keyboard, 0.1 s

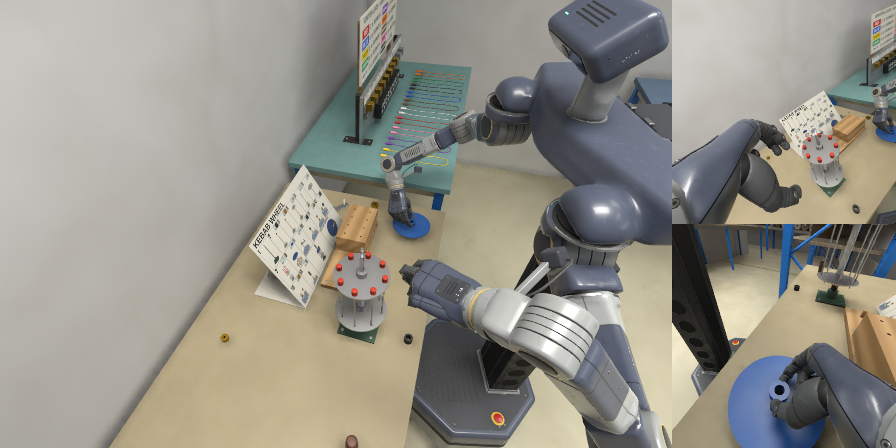R 258 994 1002, 47 87 -15, -32 0 -95, 12, tips 15 27 124, 16 65 125, 6 44 69, -10 40 61, -21 40 55. L 146 515 350, 2 91 42, 76 25 -59, 50, tips 14 -14 124, 24 -79 126, 6 -80 125, -10 -40 66, -21 -39 60. Base. Camera 1753, -3 71 71, 100 4 0

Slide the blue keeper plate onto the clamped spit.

R> a6 r17 s8 e2 x12 middle 0 0 -1 little 0 1 -1 L> x1
